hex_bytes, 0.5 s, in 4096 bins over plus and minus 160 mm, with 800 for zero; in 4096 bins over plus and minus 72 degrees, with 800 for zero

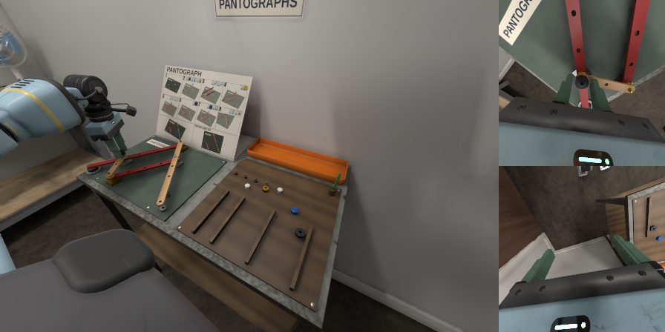R 301 186 5, 0 100 0, -83 0 57, 110. L -449 360 526, 0 100 0, 12 0 -99, 32. Base. Head 34 39. Camera 414, 0 63 78, 100 0 0

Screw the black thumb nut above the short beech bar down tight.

8008008008008008000008008008008047FF17CB4D800800800800800
